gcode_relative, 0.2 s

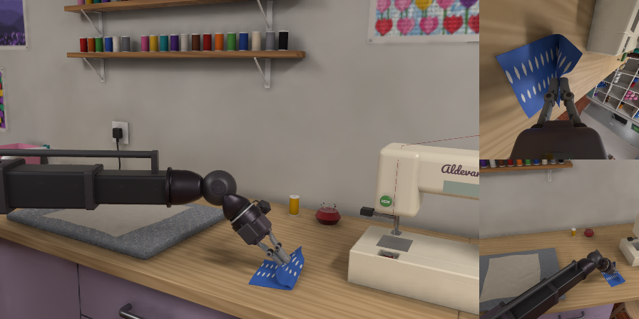R 473 -777 894, 17 -69 -70, 12 -70 71, 2. Camera -288 -1107 1264, 85 49 -20, 50 -87 2

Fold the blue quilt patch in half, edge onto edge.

G91 G1 X-2.5 Y10.5 Z-0.2 A0.0 B0.0 C0.0 S0.0
